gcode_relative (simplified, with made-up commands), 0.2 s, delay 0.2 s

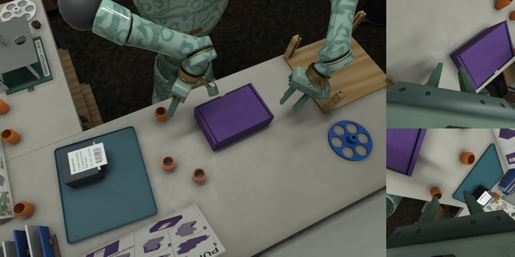R 464 -225 163, 10 -45 -89, 68 -62 39, 60. L 596 134 127, 6 -40 -92, -68 -69 25, 38. Camera 851 -346 907, -36 18 -92, 42 91 1

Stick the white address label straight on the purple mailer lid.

T1 G91 G1 X7.3 Y-55.5 Z-8.7 A-5.7 B-6.1 C-10.0 S56.8
T2 G91 G1 X-14.4 Y-3.3 Z10.9 A4.1 B-3.5 C-14.8 S27.7
